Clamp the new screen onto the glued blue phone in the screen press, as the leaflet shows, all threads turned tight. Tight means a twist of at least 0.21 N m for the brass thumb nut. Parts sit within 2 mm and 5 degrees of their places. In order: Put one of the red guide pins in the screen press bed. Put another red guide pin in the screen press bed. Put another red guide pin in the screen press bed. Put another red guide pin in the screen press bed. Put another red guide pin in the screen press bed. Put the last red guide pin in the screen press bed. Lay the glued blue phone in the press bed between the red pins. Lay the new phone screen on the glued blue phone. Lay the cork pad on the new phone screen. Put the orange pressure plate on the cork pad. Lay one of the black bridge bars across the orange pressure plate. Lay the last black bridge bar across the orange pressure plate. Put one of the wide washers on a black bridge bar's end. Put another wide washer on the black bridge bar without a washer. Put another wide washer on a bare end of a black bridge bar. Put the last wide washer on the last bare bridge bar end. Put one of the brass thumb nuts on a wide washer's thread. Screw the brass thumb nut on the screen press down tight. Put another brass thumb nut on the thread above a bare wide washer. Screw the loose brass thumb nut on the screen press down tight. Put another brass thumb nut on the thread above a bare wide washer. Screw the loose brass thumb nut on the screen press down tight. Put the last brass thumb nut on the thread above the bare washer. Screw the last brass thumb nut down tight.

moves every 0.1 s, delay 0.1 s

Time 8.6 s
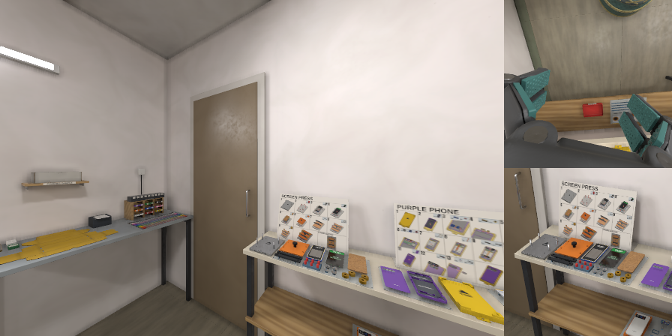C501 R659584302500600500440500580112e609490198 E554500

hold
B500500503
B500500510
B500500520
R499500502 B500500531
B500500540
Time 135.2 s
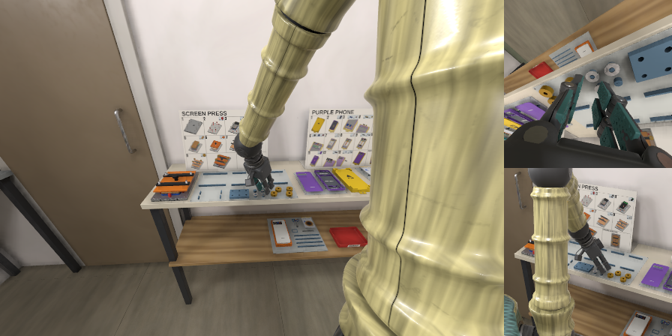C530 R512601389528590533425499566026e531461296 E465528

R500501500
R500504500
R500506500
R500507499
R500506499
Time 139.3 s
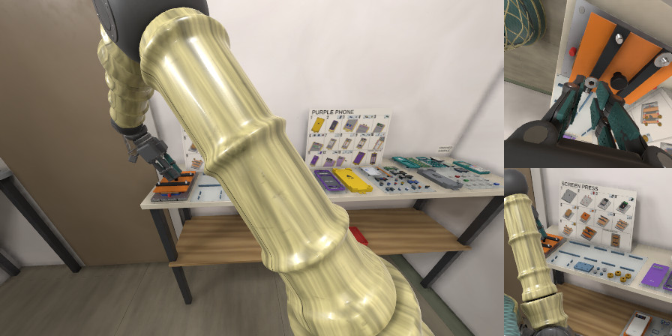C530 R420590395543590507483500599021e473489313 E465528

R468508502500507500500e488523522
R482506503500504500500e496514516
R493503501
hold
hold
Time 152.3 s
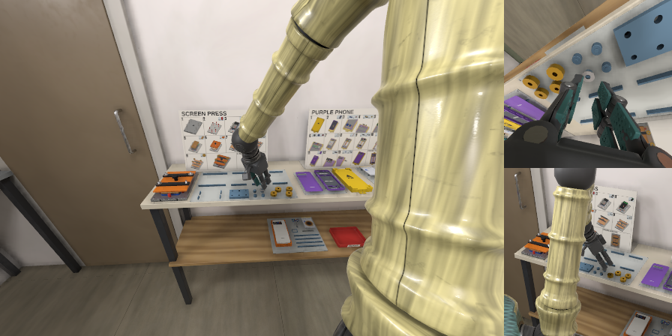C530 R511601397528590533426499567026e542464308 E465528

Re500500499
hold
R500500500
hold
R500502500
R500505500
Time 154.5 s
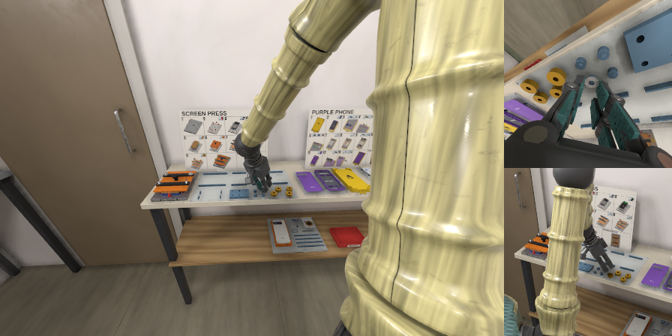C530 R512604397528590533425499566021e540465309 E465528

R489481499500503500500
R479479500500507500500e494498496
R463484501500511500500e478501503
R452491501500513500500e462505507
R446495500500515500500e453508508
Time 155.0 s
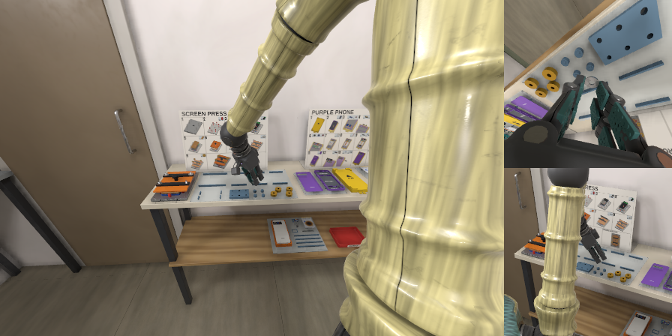C530 R500595397532590530434499575021e537464307 E465528

R443495500500516500500e452510509
R444495500500516500500e453512509
R444496500500516501500e455514509
R444496500500516501500e456515508
R444496501500515500500e456517509
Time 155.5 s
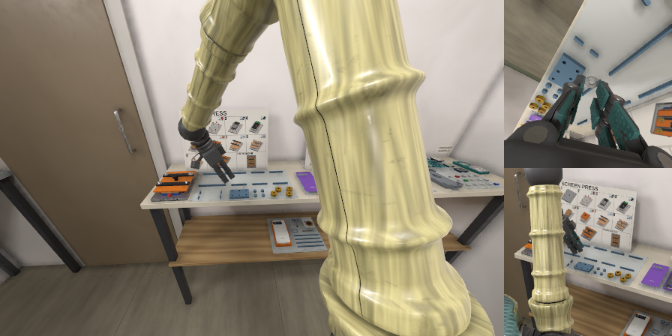C530 R469593397539590518459500591021e512470311 E465528

R443496501500515500500e457520509
R444497500500516500500e459522508
R448499500500515501500e462522508
R453501500500513501500e466521509
R468504500500509500500e476516507
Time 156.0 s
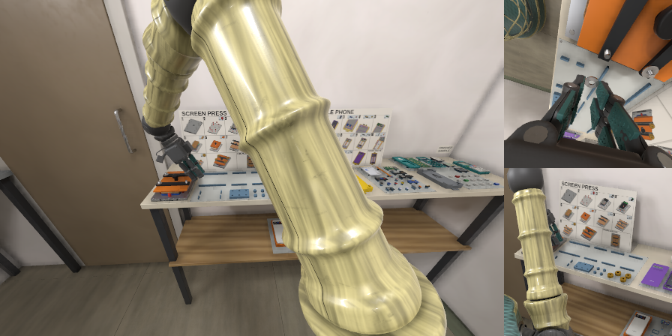C530 R440591397543590506486500599021e488481316 E465528

R482505500500506500500e486511505
R492503500
hold
hold
hold
R501500501
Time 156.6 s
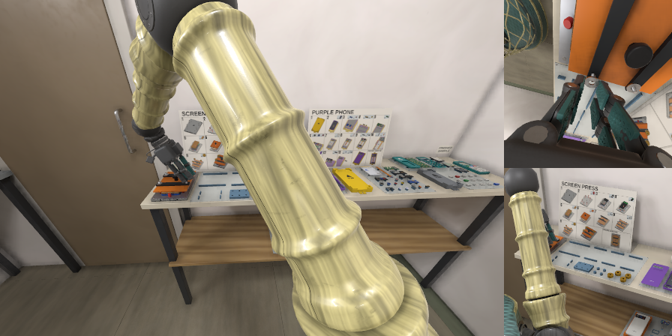C530 R432593397543590502494500600021e481486318 E465528

R500502501
R500503500
R500503499
R500502499
R500502500
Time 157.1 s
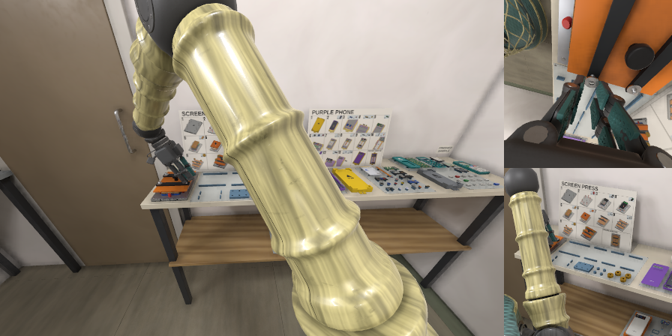C530 R432594397543590502494500600021e481486318 E465528

hold
R500502500
R500502500
R500504500
R500505499
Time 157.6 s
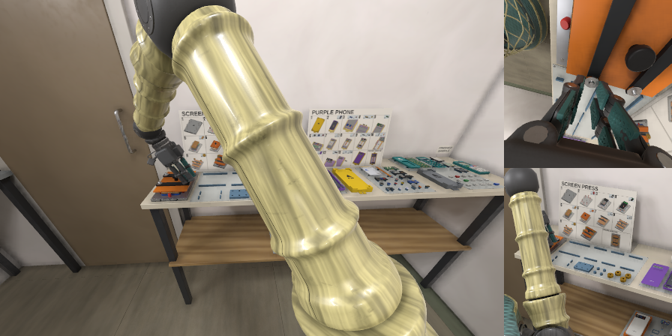C530 R432595398543590503494500600021e480487318 E465528

R500506499
hold
hold
R500500500
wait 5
R500500500500500500510
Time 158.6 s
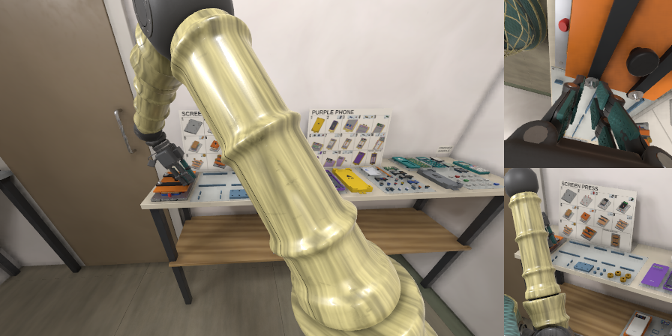C530 R432597397543590502494500600021e480487319 E465528

R500500500500500500505
hold
hold
hold
hold
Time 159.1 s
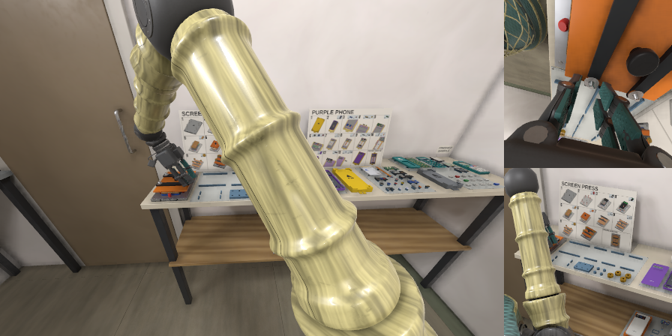C530 R432597397543590502494500600031e480487319 E465528

hold
hold
R501497500
R502492500500499500500
R508488499500497501507
R518485499500494503500
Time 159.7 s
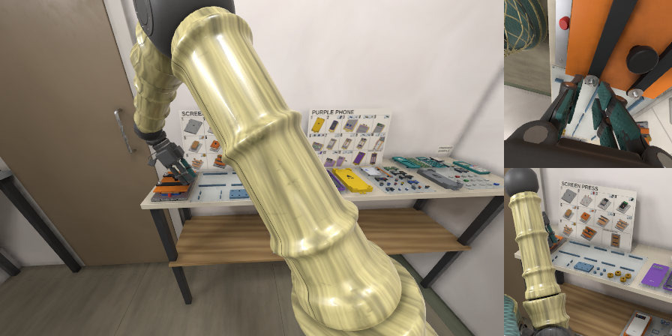C530 R433596397543590503494500600026e480487318 E465528

R530487500500490504500
R541495500499486505500e545476496
R548502500499483506500e553477500
R550505500498483506500e556479501
R550505499498483505500e558483503
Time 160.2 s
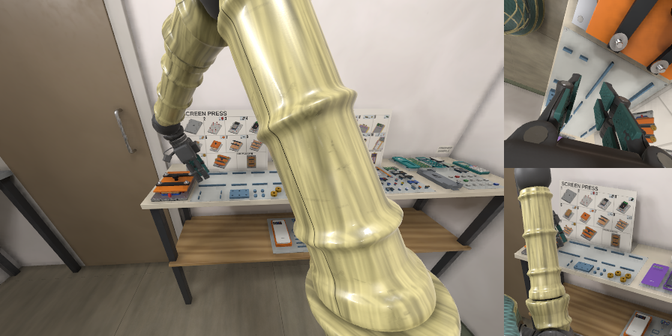C530 R450592398534593510472500596033e500475315 E465528

R548505499497483505500
R549506499497483505500
R549506499497483505500e564494506
R549506499496483505500e568498507
R550505499496483505500e569503507
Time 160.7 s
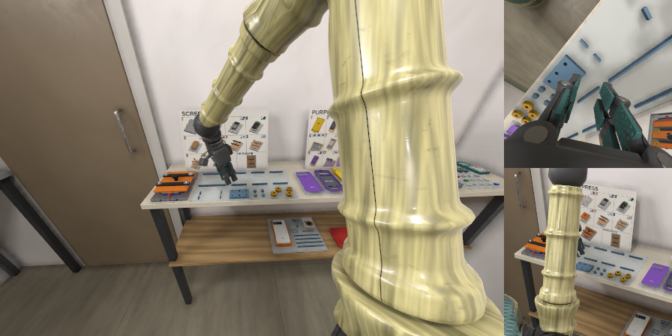C530 R477595397521597515443499582033e533469318 E465528

R550506499496483504500e570507506
R549505499496483503500e570511505
R542505499496486503500
R526503499497491502500
R513502499498495500500e510501497
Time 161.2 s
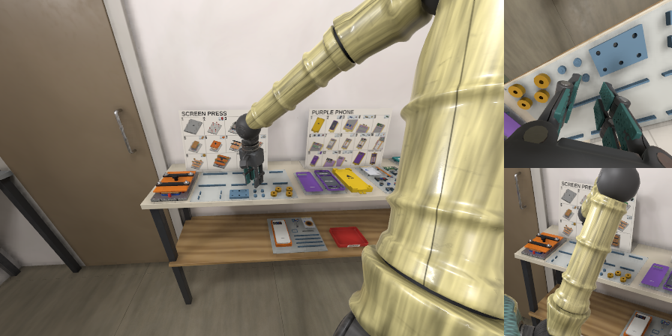C530 R503598397508599512421499561033e570473321 E465528

R508502498498496499500e473486484
R510500499499497500500e447475471
R510497500500497500500e458481476
R510498500500497500500e485492488
R512502501499497501500e495497494
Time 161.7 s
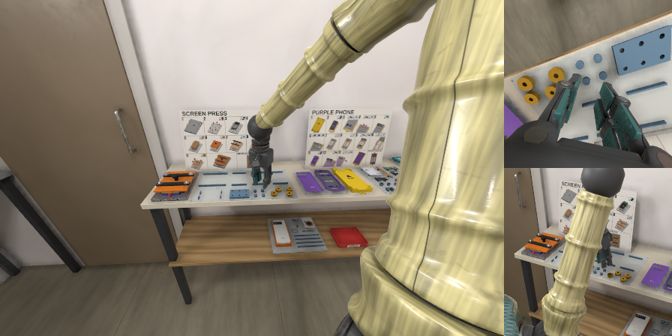C530 R510598397506599510416499554033e560467313 E465528

R512502501499496501500e491496493
R515500499498494501500e485494490
R530502498497490501500e482493488
R543505499496486502500e487495490
R546505499495484502500e496498496
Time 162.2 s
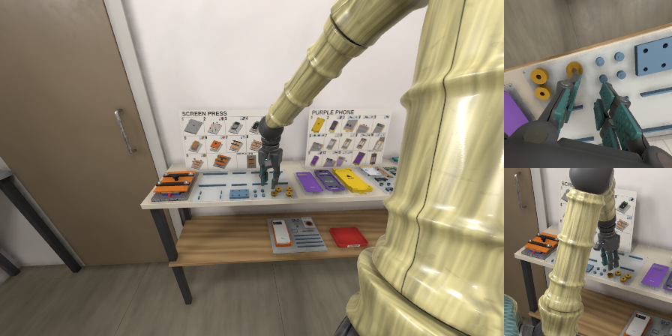C530 R520600397503600508410499544033e554465308 E465528

R542504499495485502500e501500500
R531503499496489501500e501501502
R518502499498493500500e499501502
R507501499e497500501
R502500499500499499500
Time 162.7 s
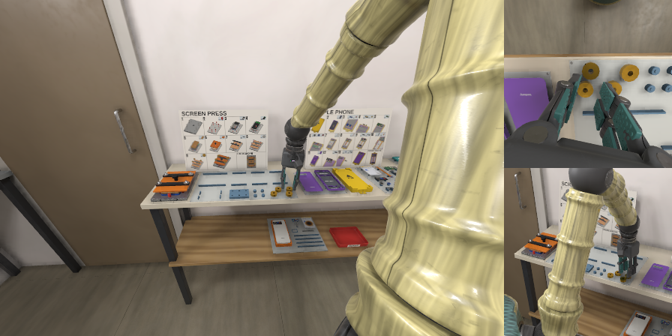C530 R538602397498600501403498523033e554465307 E465528

hold
hold
R499502500
R499504501
R500508501
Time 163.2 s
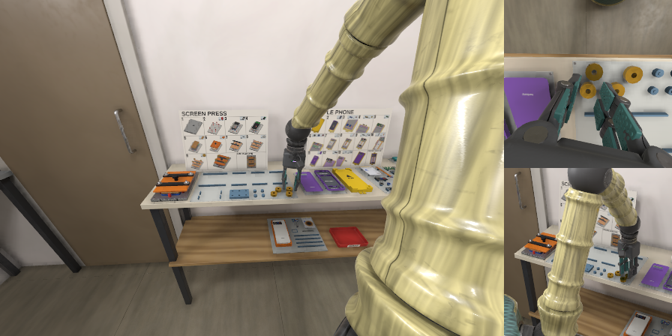C530 R539602397499600500402499522033e554465307 E465528

R500510500
R500508499
R499504499
hold
hold
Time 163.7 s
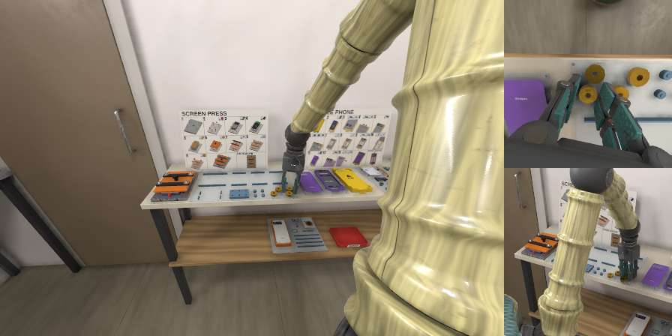C530 R539606397499600500402499522033e553466310 E465528

R500500500500500500484
hold
hold
hold
hold
R500500499500500500492
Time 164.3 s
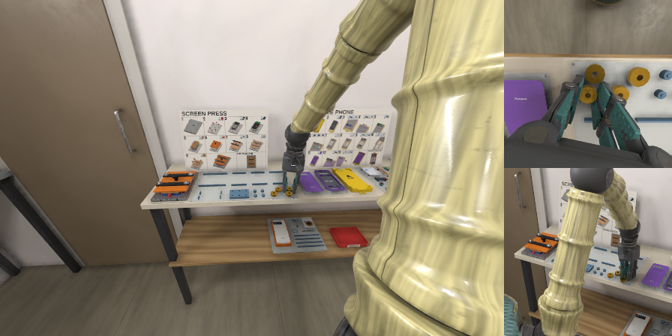C530 R539606397499600500402499522024e553466310 E465528

hold
hold
hold
R499493500
R499485500
R497474500500499500500e492493484
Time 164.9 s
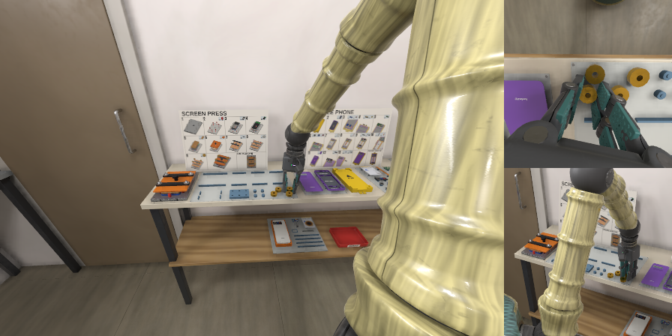C530 R539606397499600500402499522024e553465309 E465528

R492468500500497500500e479491480
R479471500500493499500e475493483
R466480499500488499500e480496490
R457490500500484500500e486499497
R451495500500482501500e490502503
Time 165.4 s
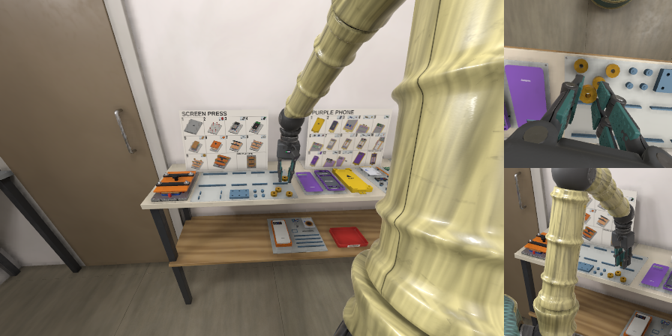C530 R531592397500600501401500511024e544462301 E465528

R448498500500481501500e491503507
R447498500500481500500e491503509
R447498500500481500500e491504511
R448499500500481501500e491505512
R447499499500481501500
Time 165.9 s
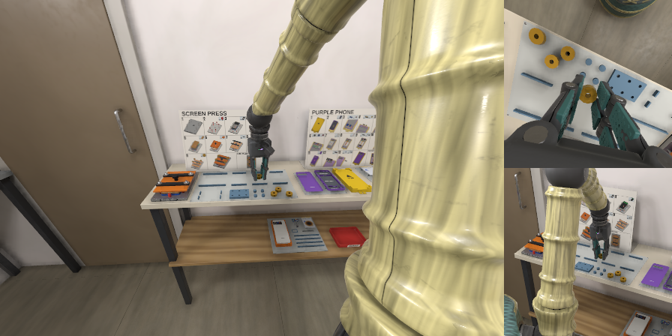C530 R503590397500600500403501476024e537463304 E465528

R447498500500481501500
R447498500500481501500
R448499500500481501500
R447499500500480501500
R447498500500480501500
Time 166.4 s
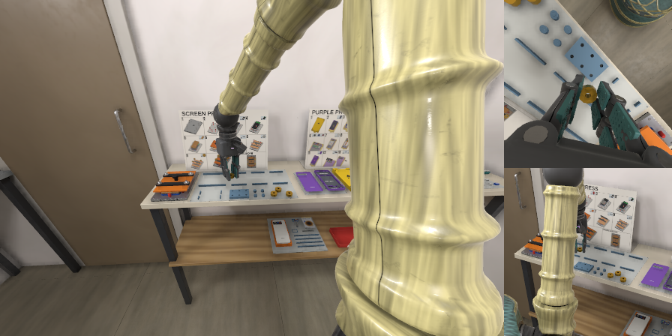C530 R474590396500600500417500444024e529466311 E465528

R448498500500481501500
R448499500500481501500
R447499500500481500500
R447499500500481500500
R447499499500481501500
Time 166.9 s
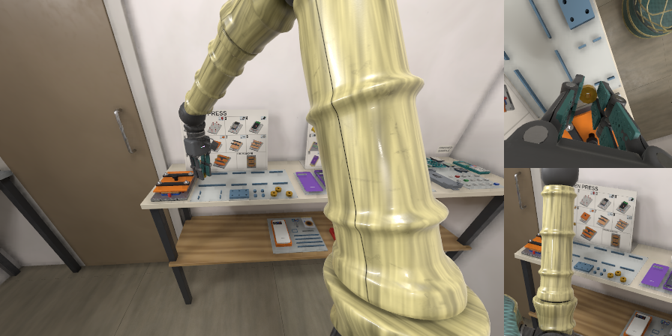C530 R446589396500600500443500418024e518472320 E465528

R449500499500481501500
R448501500500481501500
R447503500500481501500
R450505500500482501500
R456505500500484501500
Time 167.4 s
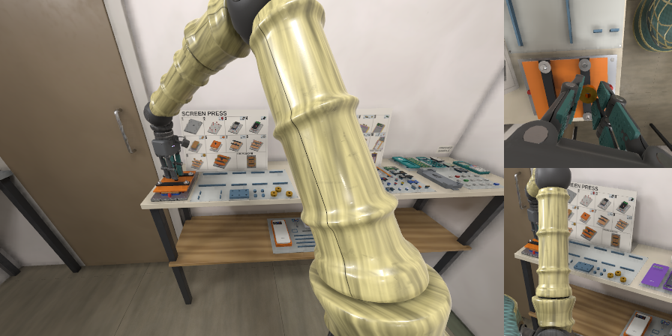C530 R417589396500600499476499403024e504481329 E465528

R467505500500488501500
R480504500500493501500
R492502500500497500500
hold
hold
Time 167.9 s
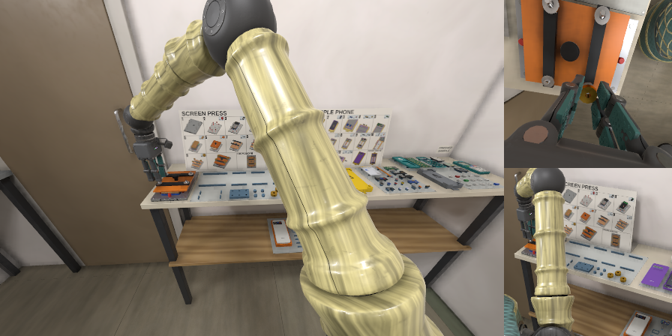C530 R402592396499600499495499400024e495489334 E465528

hold
Re503500503
Re511504513
R500500500e519509523
Re523513528
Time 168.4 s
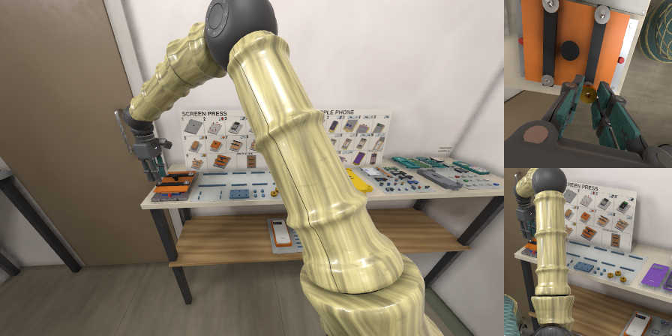C530 R402592396500600499495499400024e497490337 E465528

R500500500e523515529
Re521517528
R499500499e520519528
Re519521528
Re518523527
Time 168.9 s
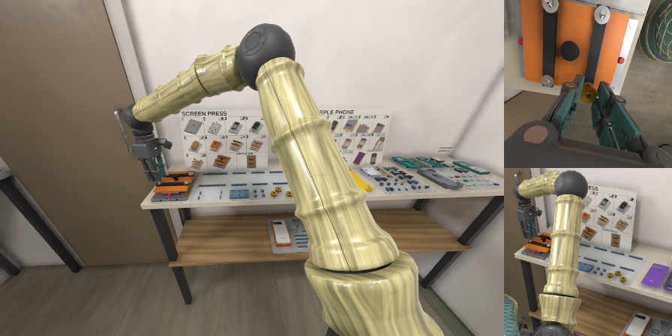C530 R402592396500600499495499400024e508498351 E465528

Re517525527
Re515527526
R500501500e514528525
Re512529524
R499500499e511531523
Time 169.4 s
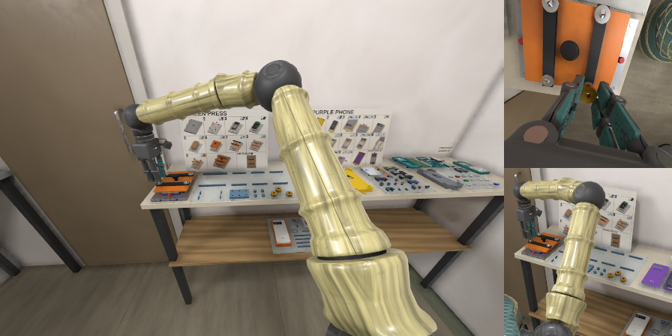C530 R402592396500600499495499400024e516512365 E465528

Re509532521
Re507533520
Re506533519
Re504534518
R499501499e503535516
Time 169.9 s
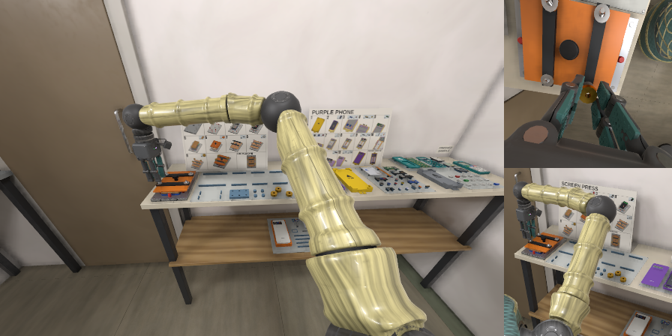C530 R402591396500600499495499400024e521529377 E465528

R499501499500499500500e501536515
Re500537514
Re498536512
Re496536510
Re495532508
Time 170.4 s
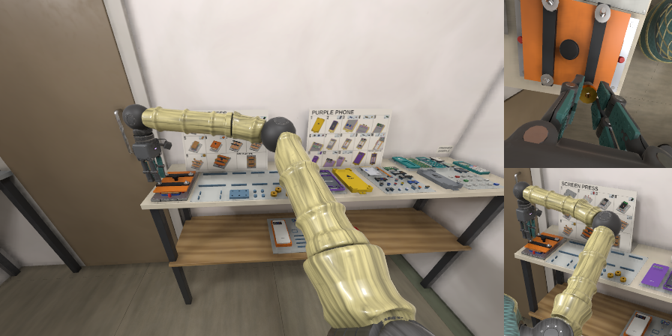C530 R402592396499600499496499400024e521548385 E465528

hold
hold
hold
hold
R501502501
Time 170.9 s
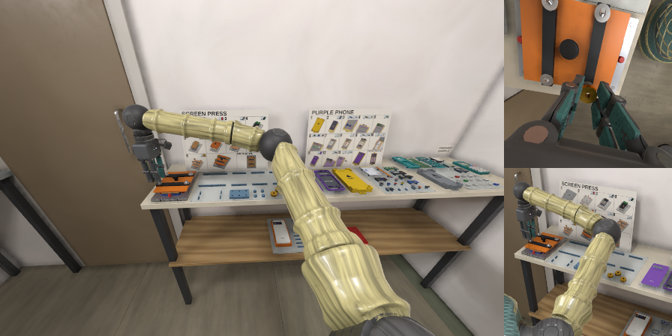C530 R402592396499600499496499400024e520556387 E465528

R501503501
R501503500501501500500
R500502499
R500501499500500500500
R500501500
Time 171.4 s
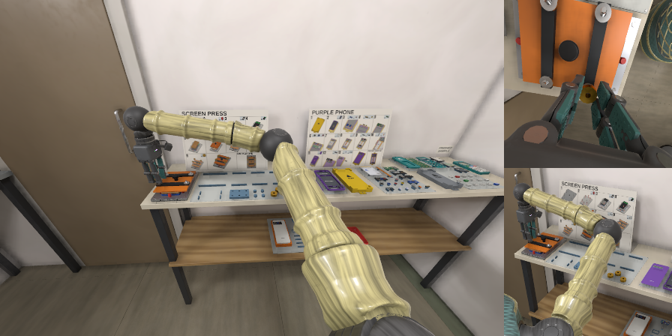C530 R402593396500600500495500400024e521556387 E465528

R500502500
R500502500e500505501
R500502500
R499502500
hold
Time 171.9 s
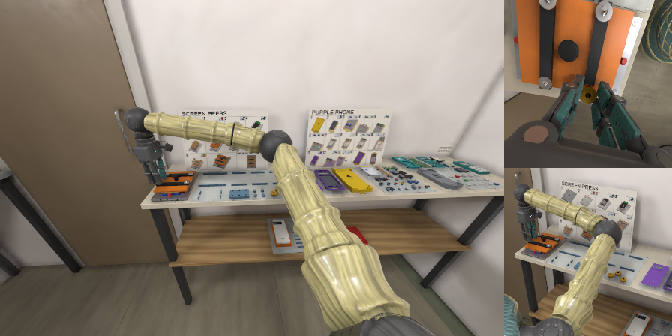C530 R402594396499600499495499400024e521558387 E465528

hold
R500500499500522500500e503482496
R500500500500543500500
R500500500501551499500e502484496
R500500500500553499500
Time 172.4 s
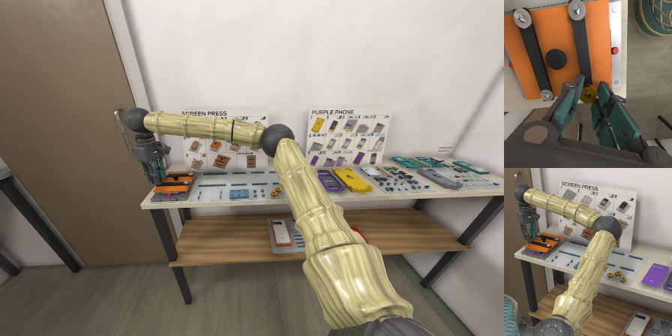C530 R402594396499600499456499410024e521552386 E465528

R500500500500552500500e500492498
R500500500501552499500
R500500500500552499500e500491497
R500500500500552499500
R500500500500552499500e500491497
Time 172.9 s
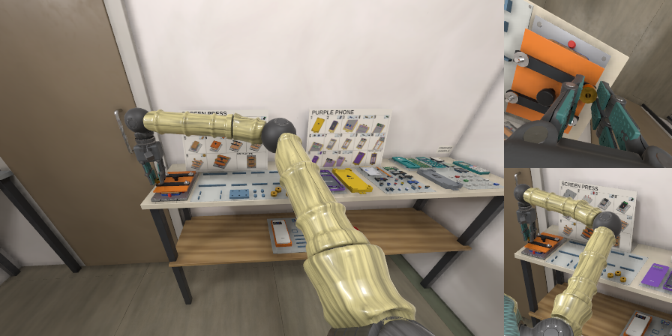C530 R402594396499600499401499487024e522547385 E465528

R500500500501552499500
R500500500500552499500e499490496
R500500500500552499500e499491496
R500500500500553499500e499490496
R500500500500548499500
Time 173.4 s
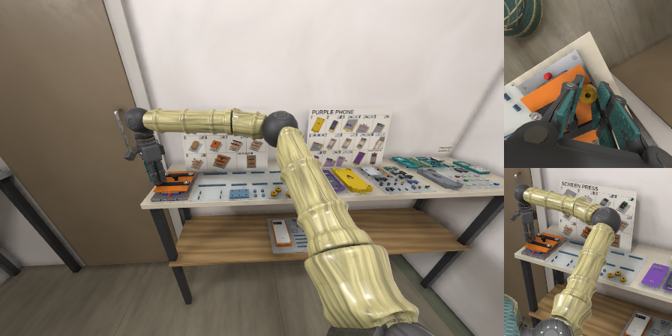C530 R402594396499600499434500575024e522541383 E465528

R500500500500530499500
hold
hold
hold
R500500500500497500510e500505502
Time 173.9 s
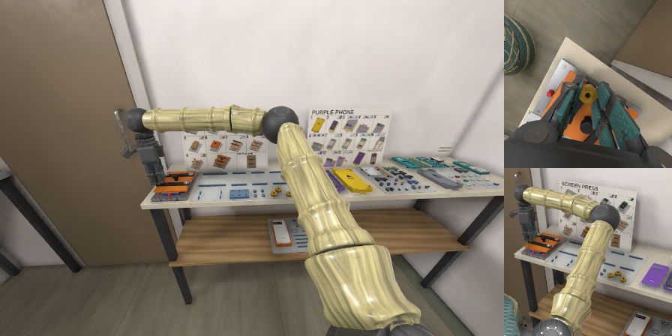C530 R402594396499600499465501594024e522538381 E465528

R500500500500490500508e500506502
R500500500500473500500
R500499499500457500500e499510504
R500499499500449500500
R500501500500448500500e499513505
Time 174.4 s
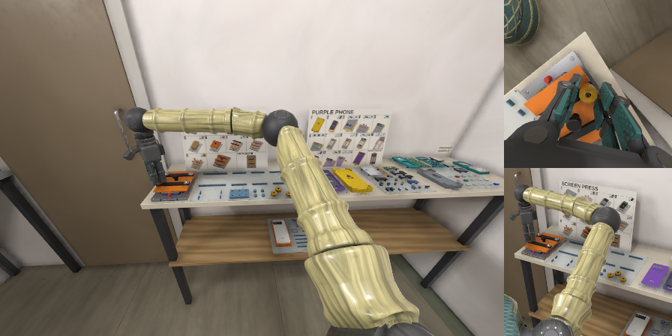C530 R402594396500600499426500567032e522541382 E465528

R499500500500448500500
R500500499500448500500e499512504
R500500499500448500500
R500500500500449500500e499510503
R500500500500448500500e499512504
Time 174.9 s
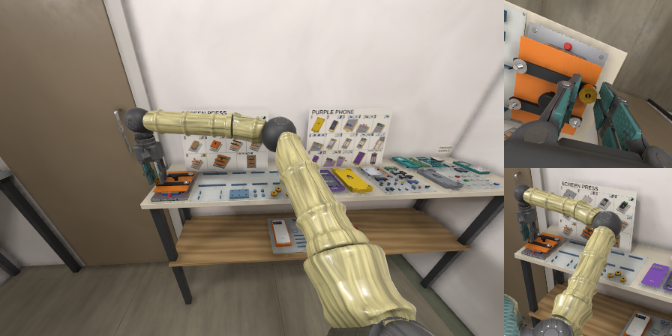C530 R402594396500600499403499477032e522546384 E465528

R500501500500449500500
R500500500500449500500e499508502
R499499499500448500500e499512503
R499500499500448500500
R500500500500448500500e500507502
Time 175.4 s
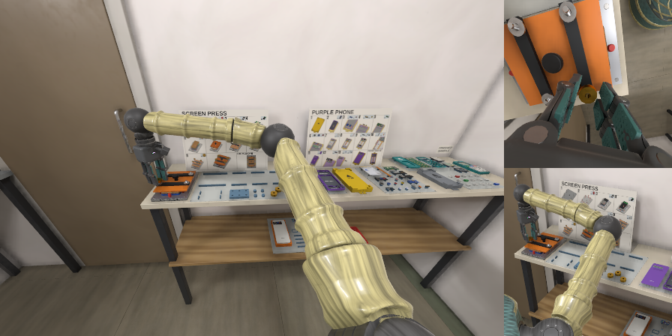C530 R402595396499600500464499407032e521552386 E465528

R500500499500448500500
R500500500500449500500e499509502
R500500500500449500500
R500500499499448500500e499510502
R499499499500449500500
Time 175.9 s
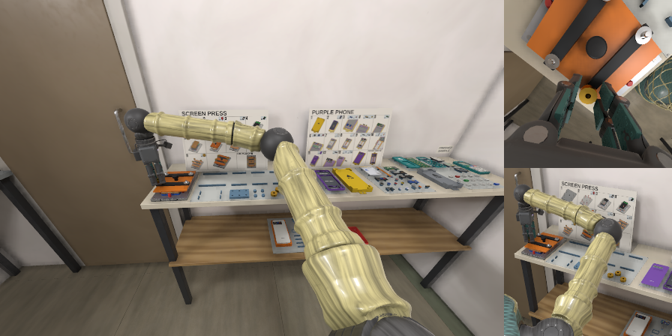C530 R402595396499600499557500418032e521556387 E465528

R499501500500449500500e499507501
R500499499500448501500e499508502
R500500499500449501500
R500500500500449500500e499506501
R500500499500448500500
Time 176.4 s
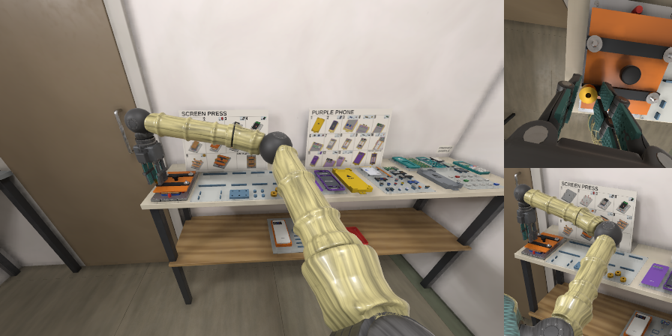C530 R402595396499600499600501500032e521559388 E465528

R499500500500449500500e498507501
R500499500500449500500e498507501
R500500500500449500500e498506501
R500500500500457500500e501495499
R500500499500470500485e502488498
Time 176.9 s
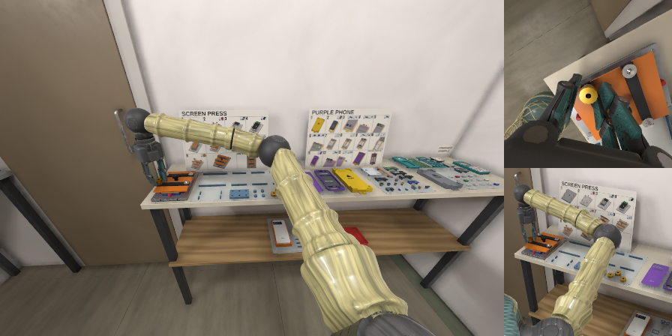C530 R402595396499600499558501581032e520563388 E465528

R500499499500485500500
R500499500500497500500
R500500499500510500500
R500500499500520500500
R499500499500532500492e503478495
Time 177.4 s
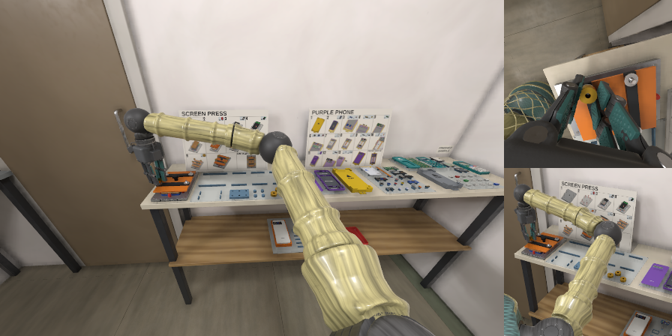C530 R402595396500600499550501586024e520559387 E465528

R500500499500544500500e505463491
R500500499500551500500
R500500500500552500500
R500500499500552500500e500488496
R500500499500553499500
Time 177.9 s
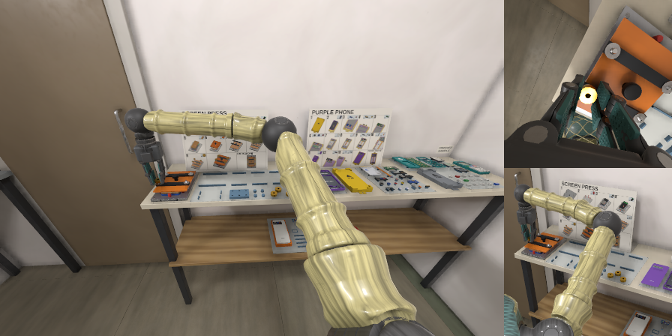C530 R402595396499600499598501519024e522546384 E465528

R500500499500552500500e500490497
R500500499500552500500
R500500500500552499500e499490496
R500500500500552499500
R500500500500552499500e499489495
